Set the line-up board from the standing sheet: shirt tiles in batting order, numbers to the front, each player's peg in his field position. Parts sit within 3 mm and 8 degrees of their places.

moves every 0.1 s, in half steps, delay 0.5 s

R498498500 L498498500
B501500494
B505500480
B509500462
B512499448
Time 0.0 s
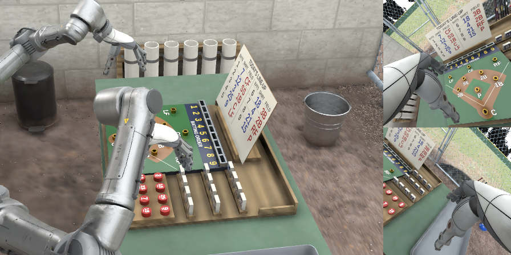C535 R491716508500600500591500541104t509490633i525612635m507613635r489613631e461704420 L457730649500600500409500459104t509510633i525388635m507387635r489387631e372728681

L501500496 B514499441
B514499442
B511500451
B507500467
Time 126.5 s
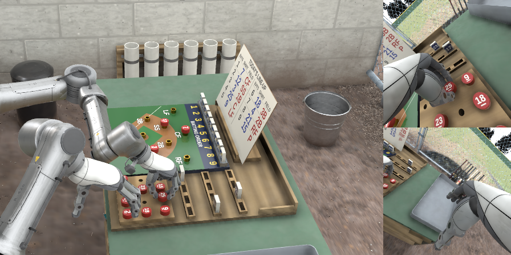C535 R463716471500600500598500518104t509490633i525612635m507613635r489613631e412704394 L492785564500600500402500482022t515469634i525431636m506432635r489456567e421736638

L443500602499500506500t501479494r500499498
L443502602499500506500t501480494r500499499
L443500602499500506500t501480494r500498499
L443500602501500506500t501480494
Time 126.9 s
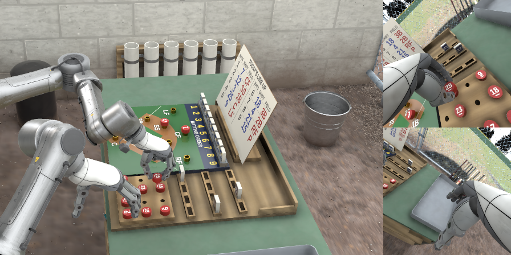C535 R463716471500600500598500518104t509490633i525612635m507613635r489613631e412704394 L485775577499600500402499482022t515469634i525431636m507432635r489456563e410730651

L442500600501500506500t501480494e403470551
L444500597499500506500t501480494
L446498597t501480494
L447500593499500504500t501480494
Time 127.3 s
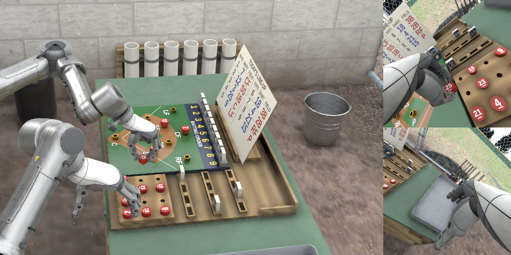C535 R463716471500600500598500518104t509490633i525612635m507613635r489613631e412704393 L473775598495600499402495482022t515469634i525431636m507432635r489454561e391728666

L454500582499500506500t501480494
L462500567501500506500t500480494
L470502553501500504500t500480494
L476506540501500504500t500480494
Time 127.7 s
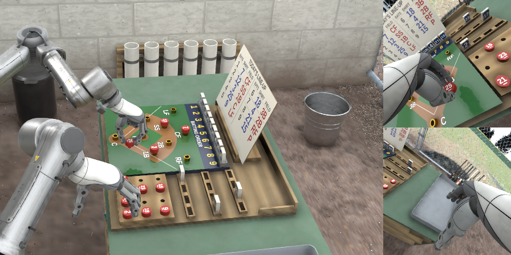C535 R463716471500600500598500518104t509490633i525612635m507613635r489613631e412704393 L461775619492600498402491482022t515469634i525431636m507432635r489453560e369722676

L484508525t500480493
L492508511500500502500t500480493
L497504505t500480494
Lt500480494
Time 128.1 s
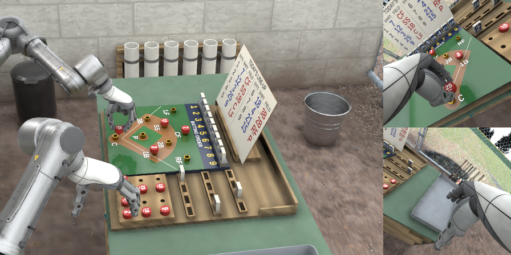C535 R463716471500600500598500518104t509490633i525612635m507613635r489613631e412704394 L452776635488599498402488482022t515469634i525431636m507432635r489453560e354717679

Lt500480494
Lt500480494
Lt500480494
Lt500480494
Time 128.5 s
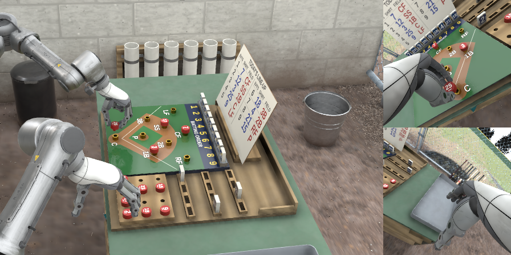C535 R463716471500600500598500518104t509490633i525612635m507613635r489613631e412704394 L449778640486599498403486482022t515469634i525431636m507432635r489453560e352716679

L500498498t500480494
L499498496t499480494
Lt499480494
Lt499480494
Lt499480494
Lt499480494
L498508500498500500500t499480494
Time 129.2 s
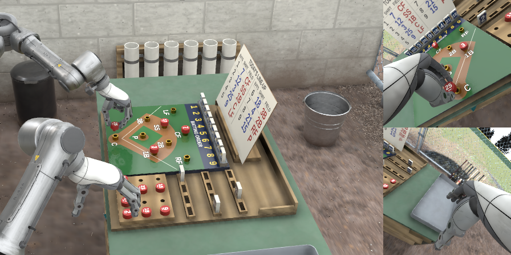C535 R463716471500600500598500518104t509490633i525612635m507613635r489613631e412704394 L449778640486599498403486482022t515469634i525431636m507432635r489453560e352716679

L498522502t499480494
L498526502498500498500t499480494
L500520500t499480494
L498512500500500498500t499480494
L498506498499502496500t499480494
L496504499500500490500t499480494
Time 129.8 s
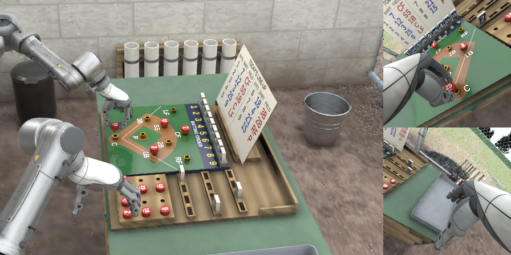C535 R463716471500600500598500518104t509490633i525612635m507613635r489613631e412704394 L449779640486599497403486482022t515469634i525431636m507432635r489453560e352717679

L494506499504500483500t499480494
L492510499504500483500t498480494
L491512497502500486500t498480494
L494510499500500490500t498480494
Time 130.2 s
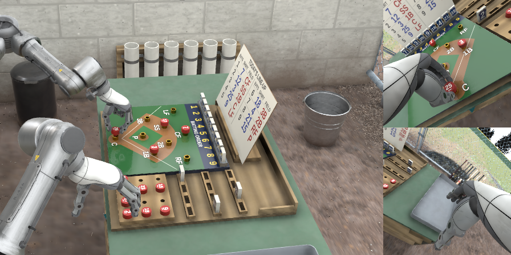C535 R463716471500600500598500518104t509490633i525612635m507613635r489613631e412704394 L449783640487599496402487483022t515469634i525431636m507432635r489453560e351719680

L496504499t498480494
Lt498480494
Lt498480494
Lt498480494
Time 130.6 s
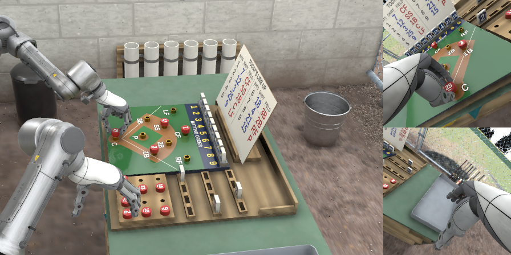C535 R463716471500600500598500518104t509490633i525612635m507613635r489613631e412704394 L449785640498600498402497483022t515469634i525431636m507432635r489453560e347719680

Lt499490497i499506498m500505498
L498500498t500501500i500501500m500501500
Li500499500m500499500
hold
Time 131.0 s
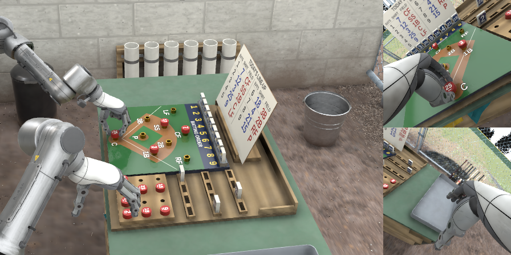C535 R463716471500600500598500518104t509490633i525612635m507613635r489613631e412704394 L449786640501600498401500483022t515469634i525431636m507432635r489453560e346719680

Lt500500499i500499500m500499500
Lt500501500i500499500m500499500
Lt499505500i500495500m500495500r500500501
L498498500i500494499m500493499r500502505
Lt500502501i500496500m500495500r500501505
Li500499500m500498500r500501506
L498496500t500499500r500501505
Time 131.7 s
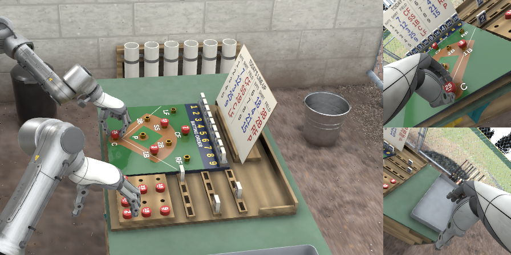C535 R463716471500600500598500518104t509490633i525612635m507613635r489613631e412704394 L448786640501600498401500483026t515472633i526429636m507430636r489453560e346719680

L498486500m500501500r500502505
L499472496
L507460481r500501502
L517456463
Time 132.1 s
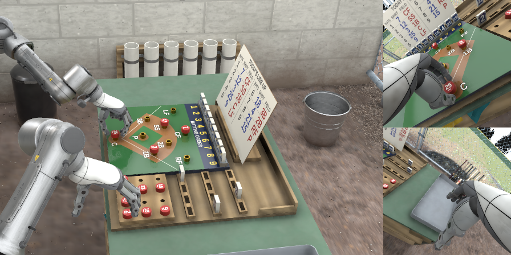C535 R463716471500600500598500518104t509490633i525612635m507613635r489613631e412704394 L448786640501600498401500483036t514476634i526423636m507423635r489454565e346719680

L533468434e570516493
L545486410e601532487
L550498399502500502500e616542480
L549502397e622542467
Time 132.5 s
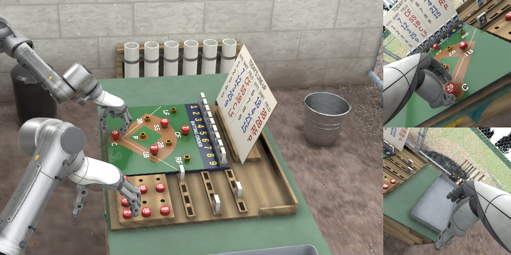C535 R463716471500600500598500518104t509490633i525612635m507613635r489613631e412704394 L449783639501600498402500483035t514475634i526424636m507424635r489456571e346718680

L549500397e617536460
L549500397
L549500397
L551498397
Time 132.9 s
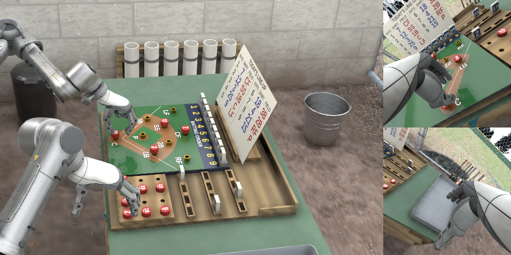C535 R463716471500600500598500518104t509490633i525612635m507613635r489613631e412704394 L457778624500600498401500483035t514475634i526424636m507424635r489457571e365724678

L550500399
L550500399
L550500399e589508418
L550500399
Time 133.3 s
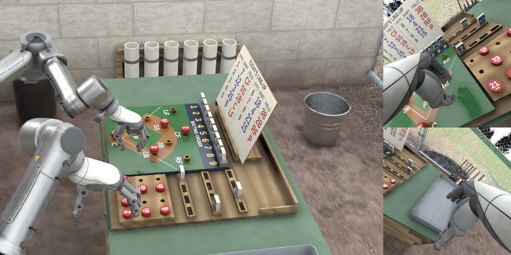C535 R463716471500600500598500518104t509490633i525612635m507613635r489613631e413705394 L468778603500600499402499483035t514475634i526424636m507424635r489457571e389730668

L548500402502498498500
L545502408
L539502421500500498500
L533508434
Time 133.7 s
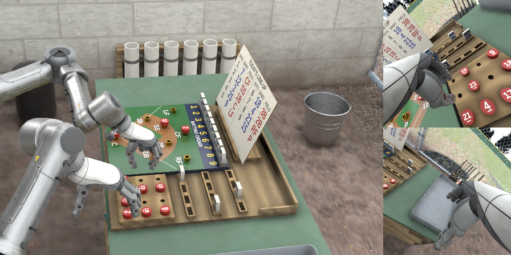C535 R463716471500600500598500518104t509490633i525612635m507613635r489613631e412704394 L479778581499600499402499483035t514475634i526424636m507424635r489457571e409734652

L521516454e525510452
L514522470e515512467
L506520487e507514483
L501516496e503510493
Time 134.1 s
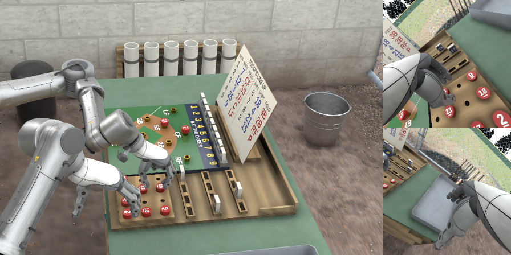C535 R463716471500600500598500518104t509490633i525612635m507613635r489613631e412704394 L490779561499600500402499482035t514475634i526424636m507424635r489457571e423735634

L498506500e502502498
Le502502498
hold
hold
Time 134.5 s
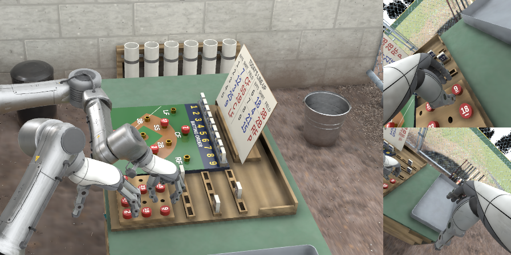C535 R463716471500600500598500518104t509490633i525612635m507613635r489613631e412703393 L494783551499600500402500482035t514475634i526424636m507424635r489457571e427737626

hold
hold
L499500504
L497498507
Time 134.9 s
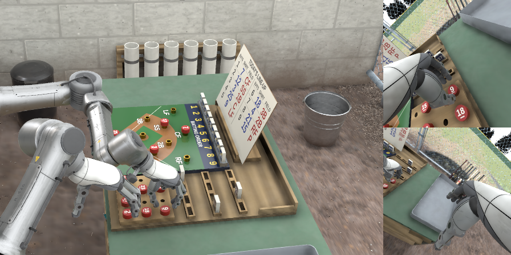C535 R463716471500600500598500518104t509490633i525612635m507613635r489613631e412704394 L495784551500600500402500482035t514475634i526424636m507424635r489457571e427738626

L497498505
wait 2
L498512500
L498522500
L496524501
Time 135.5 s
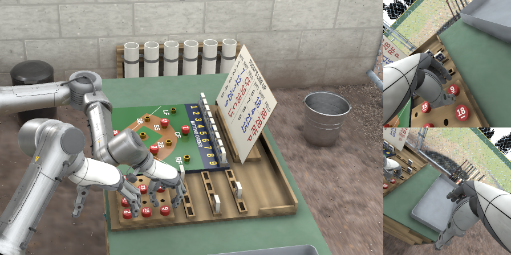C535 R463716471500600500598500518104t509490633i525612635m507613635r489613631e412704394 L495784551500600500402500482035t514475634i526424636m507424635r489457571e427738627

L496516501t500499500i500502500m500502500
L496510501t501496500i500505500m500505500
L498504502i500505500
Lt501496500i500506500m500505500
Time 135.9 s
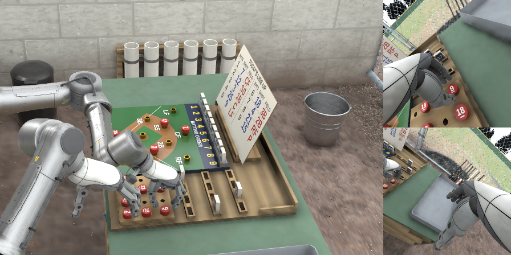C535 R463716471500600500598500518104t509490633i525612635m507613635r489613631e412704394 L495787551500600500402500482035t514475634i526424636m507424635r489457571e427739626

Lt500497500i500506500m500505500
Lt500501500i500501500m500505500
Lt500496499i499503499m500501499
L496496501t501487497i499506498m500504498r500500498
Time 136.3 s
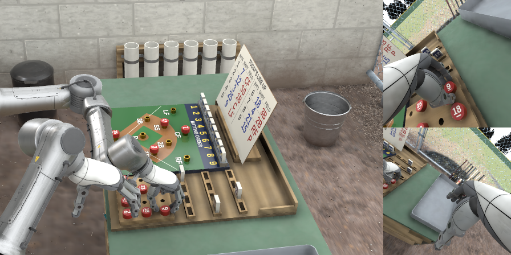C535 R463716471500600500598500518104t509490633i525612635m507613635r489613631e412704394 L494790551500600500402500482027t515472634i526428636m507428635r489457571e427741626

L496482501t501484496i499508498m500506497r500500497
L498462502t501485496r500500497
L498440512t501485496i499509497m500507497r500500497
L498430529t501485496r500500497
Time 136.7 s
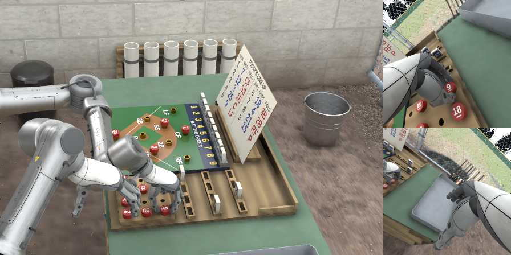C535 R463716471500600500598500518104t509490633i525612635m507613635r489613631e412704394 L495790551500600500402500482025t515472634i526430636m507431636r489457571e427741626

L499444563500500502500t501485496r500500497e480462541
L502468595t501485496r500499497
L503486611499500504500t501484496i498509498m499507498r500499497
L501496615t501483495m499508497r500499497
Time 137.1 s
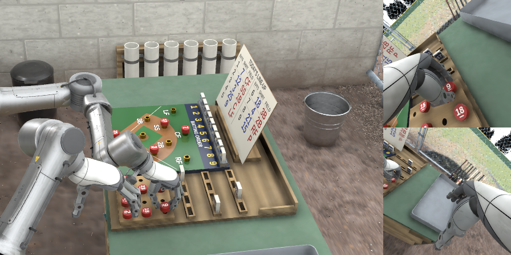C535 R463716471500600500598500518104t509490633i525612635m507613635r489613631e412704394 L495783552500600500402500482022t515470634i526431636m507431635r489457568e426738627

L501498613501500504500t502481495i498511497m500509497
L501500613t502479494i498512496r500499498e450490560
L501498615500500502500t502479494
L501498615498500502500t502479494r500498499
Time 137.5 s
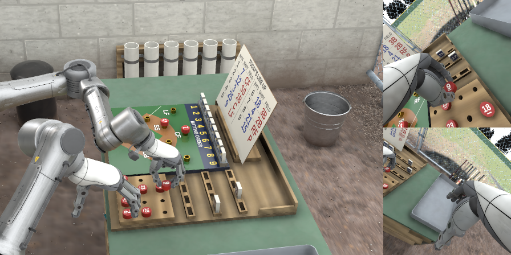C535 R463716471500600500598500518104t509490633i525612635m507613635r489613631e412704394 L495775569498600500402498482022t515470634i526431635m507432635r489456564e420732639

L501500615499498504500t502479493m499509496
L501500613t502479493
L501498611500500502500t502479493
L501498613500500502500t502480494e460492530
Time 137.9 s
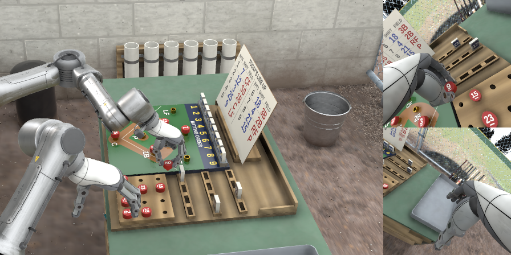C535 R463716471500600500598500518104t509490633i525612635m507613635r489613631e412704393 L496775593496600500402496482022t515469634i526431636m507432635r489455561e409731653

L501500613500500502500t502480494e467486523
L501498613500500502500t502480494e472490518
L503498611500500502500t502480494
L503498611500500502500t502480494
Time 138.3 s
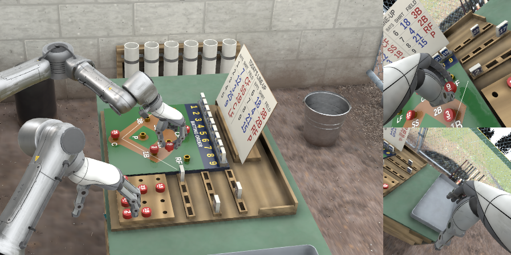C535 R463716471500600500598500518104t509490633i525612635m507613635r489613631e412704393 L496775617494600499402494482021t515469634i526431636m506432635r489453560e398730662

L501498613500500502500t502480494
L501498613500498502500t502480494
L502498609500498502500t501480494
L501500603500500502500t501480494e515498494
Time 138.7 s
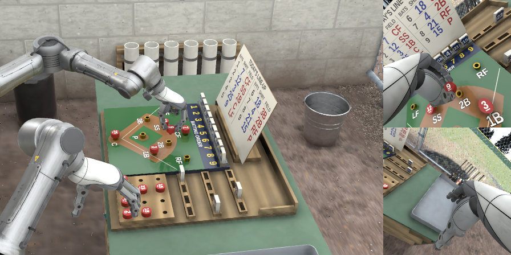C535 R463716471500600500598500518104t509490633i525612635m507613635r489613631e412705394 L497775641492600498402491482021t515469634i526431636m506432635r489453560e391728667

L499500589501500504500t501480494
L499498575t501480494
L499504559502500502500t501480494
L501504544502500502500t501480494
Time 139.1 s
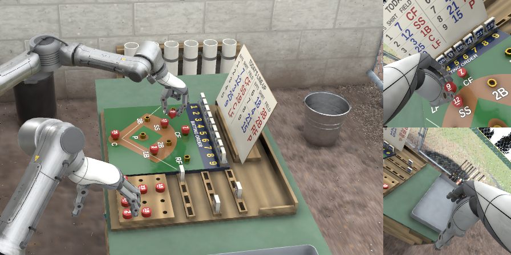C535 R463716471500600500598500518104t509490633i525612635m507613635r489613631e412704394 L497775665489599498402489482021t515469634i526431636m506432635r489453560e389728668

L500508526t501480494
L500508512t501479494
Lt501480494
Lt501479494
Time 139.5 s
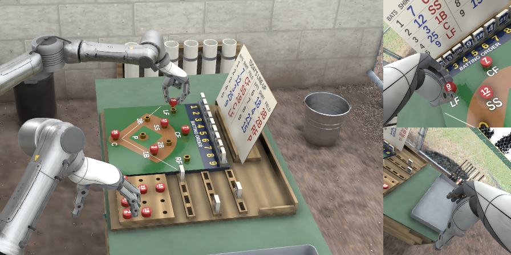C535 R463716471500600500598500518104t509490633i525612635m507613635r489613631e412704393 L498776682487599497402487482021t515469634i526431636m506432635r489453560e392728666

Lt501479494
Lt501479494
Lt501479494
Lt501479494
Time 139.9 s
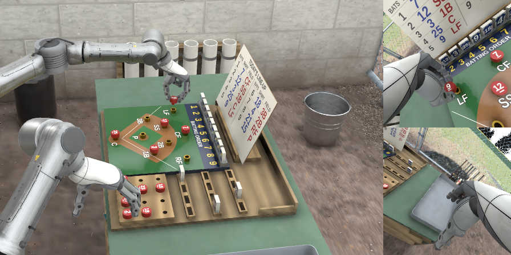C535 R463716471500600500598500518104t509490633i525612635m507613635r489613631e412704393 L498778686487599498403486482022t515469634i526431636m506432635r489453560e393729665

L497498496t501479494
L497496494t501479494
L497496496498500500500t501479494
Lt501479493
Lt501479493
Lt501479493
L498506498t501479494
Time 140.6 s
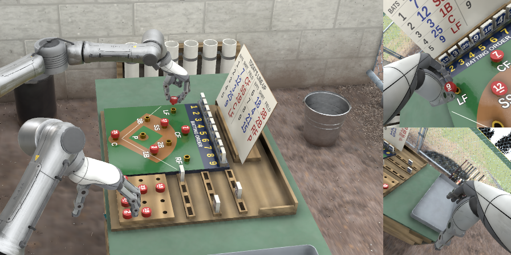C535 R463716471500600500598500518104t509490633i525612635m507613635r489613631e412704393 L498778686487599498403486482021t515469634i526431636m506432635r489453560e393729665

L500522500500500502500t501479494
L500528500t501479494
L500520500500498502500t501479493
L498508500500498500500t501479493m500508497
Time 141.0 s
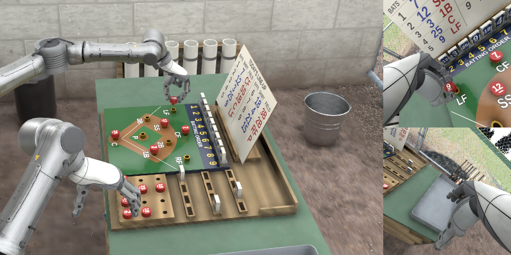C535 R463716471500600500598500518104t509490633i525612635m507613635r489613631e412704393 L498778685486599497403486482021t515469634i526431636m506432635r489453560e394729665

L498502498499500496500t501479493
L496504499502500490500t501479493
L492508499504500485500t501480494m500509497
L490510498504500483500t501480494
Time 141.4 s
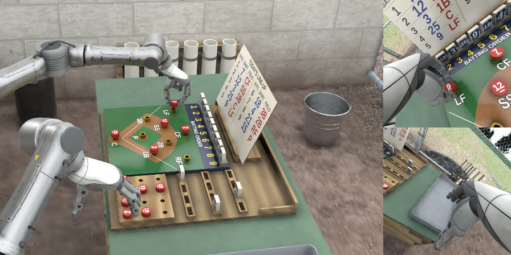C535 R463716471500600500598500518104t509490633i525612635m507613635r489613631e412704393 L498783686485599497403485482021t515469634i526431636m506432635r489453560e395731664

L491510497502500486500t501480493
L493508497500500490500t501480493
Lt501480494
Lt501480494
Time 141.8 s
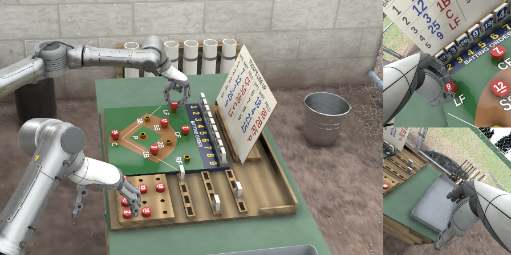C535 R463716471500600500598500518104t509490633i525612635m507613635r489613631e412704393 L498784686491600498402491481021t515469634i526431636m507432635r489453560e390733667

Lt501480494
Lt501480494
Lt500490497i499506498m500505498
L498500498t500499500i500501500m500501500
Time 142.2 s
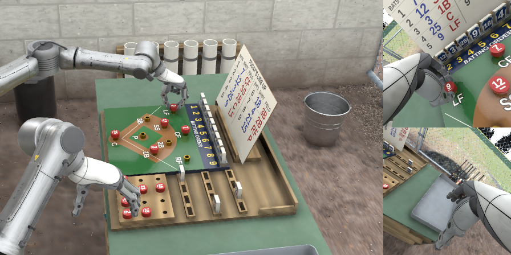C535 R463716471500600500598500518104t509490633i525612635m507613635r489613631e412704393 L498786685499600499402498481022t515469634i526431636m507432635r489453560e385734670

Lt500501500i500499500m500499500
hold
Lt500500499i500499500m500499500
Lt500501500i500499500m500499500
Lt499504500i500495500m500495500
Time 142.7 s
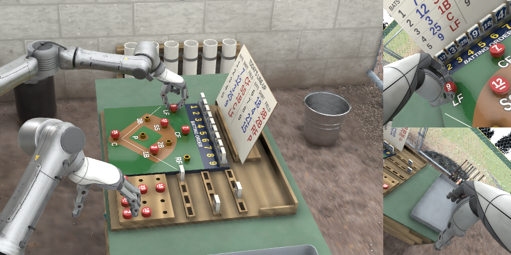C535 R463716471500600500598500518104t509490633i525612635m507613635r489613631e412704393 L498786685498600499402498481023t515470634i526431636m507431635r489453560e385734670

Lt499505501i499494500m500492500r500502505
Lt500503501i499496500m500495500r500503507
L496490501t500500501r500503507
L496480501t500499500r500501505e504486499
L497466490r500500504
L496452476
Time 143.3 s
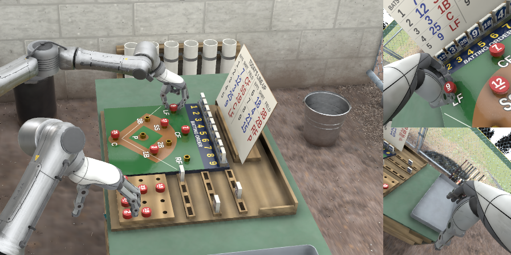C535 R463716471500600500598500518104t509490633i525612635m507613635r489613631e412704393 L498786685498600499402498481031t515474634i526426636m507427636r489453561e385734670

L493458451
L488474419
L485492399
L486500393
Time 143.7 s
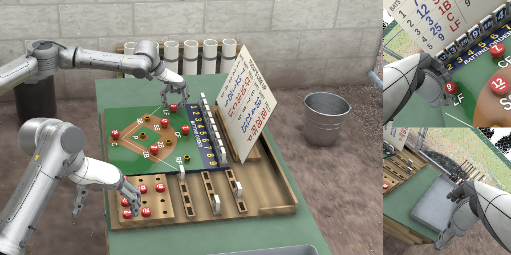C535 R463716471500600500598500518104t509490633i525612635m507613635r489613631e412704393 L497784686498600499402498481036t514475635i526424636m507423636r489457569e385732670

L486500393
L486500393e511500494
L486500393e517498491
L486500393500502500500
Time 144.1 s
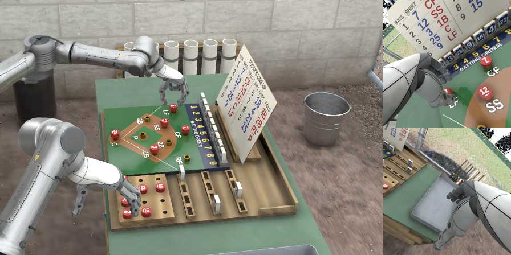C535 R463716471500600500598500518104t509490633i525612635m507613635r489613631e412704394 L496777673499600500402499481035t514475634i526424636m507423636r489456571e382729672

L484500393
L484500395
L486498395
L486500393
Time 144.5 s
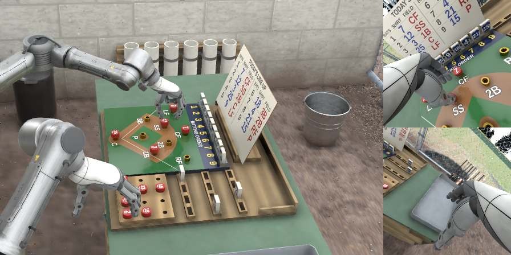C535 R463716471500600500598500518104t509490633i525612635m507613635r489613631e412704394 L493778650499600500402499481036t514475634i526424636m507423636r489456571e383729671

L486500393
L484500395e548508467
L484500395e553504462
L484500395
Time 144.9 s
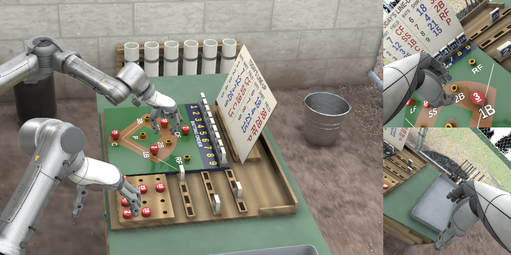C535 R463716471500600500598500518104t509490633i525612635m507613635r489613631e412704394 L490778628499600500402499482036t514475634i526424636m507423636r489456571e389731668

L486500395
L486498395
L484500393
L484500395500500498500e557504437
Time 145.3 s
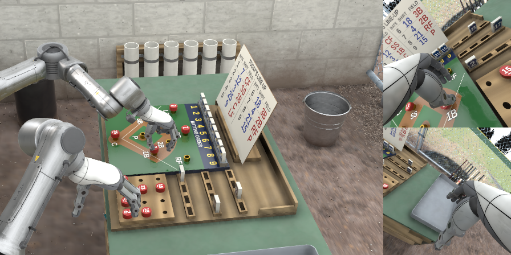C535 R463716471500600500598500518104t509490633i525612635m507613635r489613631e412704394 L488778605499600500402499482036t514475634i526424636m507423636r489456571e399733661

L484500397
L485500401
L487502411
L488504423
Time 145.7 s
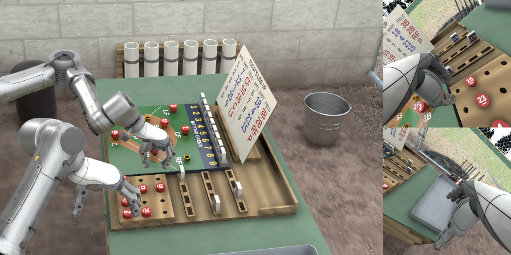C535 R463716471500600500598500518104t509490633i525612635m507613635r489613631e412704394 L485778583499600500402499482036t514475634i526424636m507423636r489456571e411736650

L489512441
L492520459
L494522477
L497518492
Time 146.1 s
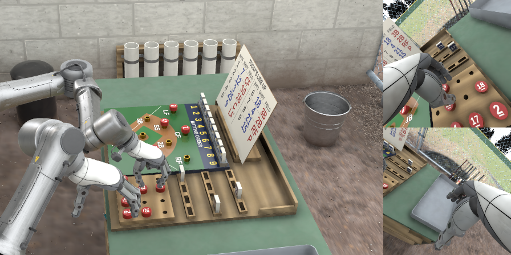C535 R463716471500600500598500518104t509490633i525612635m507613635r489613631e412705394 L483779561500600500402500482036t514475634i526424636m507423636r489456571e421737636

L498510498
hold
hold
L498498502
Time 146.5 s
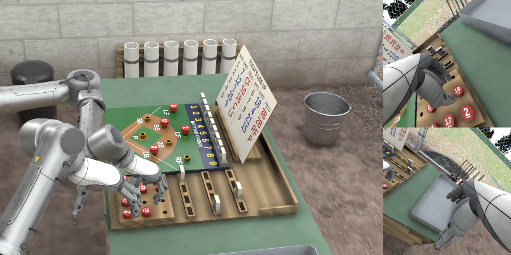C535 R463716471500600500598500518104t509490633i525612635m507613635r489613631e413705394 L481782549500600500402500482036t514475634i526424636m507423636r489456571e426740628

hold
hold
L496498503
L497498505
